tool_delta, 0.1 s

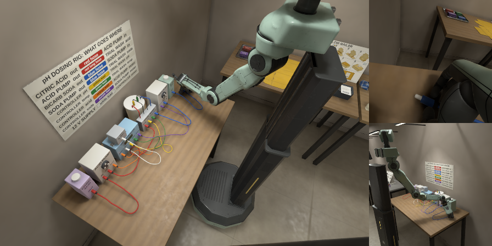R 31 1117 1219, -28 95 14, 75 12 65, 12, tips 22 34 129, 24 77 130, 8 53 89, -13 49 80. Base. Camera 1976, 2 78 62, 100 -3 0

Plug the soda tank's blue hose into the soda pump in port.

R499500502500500500499t500501500i500499501m500500500r500500500
